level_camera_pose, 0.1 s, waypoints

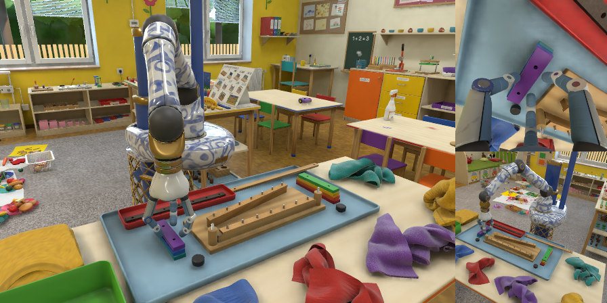R -127 421 636, 0 100 0, 83 0 55, 42, tips 0 -29 147, 25 14 147, -25 14 147. Base. Camera 466, 0 34 94, 100 -1 0
R468605409500600500583500555042t500500500i500500500m500500500 B500500500

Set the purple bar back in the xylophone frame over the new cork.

R468607409500600500584500555043 B501501500
